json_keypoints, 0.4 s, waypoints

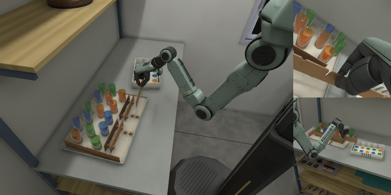R 594 96 133, 7 4 -100, 90 43 9, 0, tips 20 47 148, 22 64 150, 8 53 79, -13 50 71. Base. Camera -2 673 817, 50 -52 -69, -72 -70 1
{"arm": {"points": [585.7, 91.3, 252.1, 585.5, 92.1, 131.7, 603.5, 100.7, 133.4], "thumb": [19.6, 47.4, 147.9], "index": [22.2, 64.2, 149.8], "middle": [8.1, 52.6, 79.1], "ring": [-13.4, 49.8, 71.4]}, "base": [0.0, 0.0, 0.000]}

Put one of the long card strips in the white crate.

{"arm": {"points": [637.0, 2.4, 254.7, 636.9, 2.6, 134.3, 654.9, 11.2, 135.9], "thumb": [20.5, 56.4, 144.9], "index": [23.4, 56.2, 146.8], "middle": [8.2, 53.9, 75.8], "ring": [-13.5, 51.2, 67.8]}, "base": [-0.1, 0.0, 0.000]}
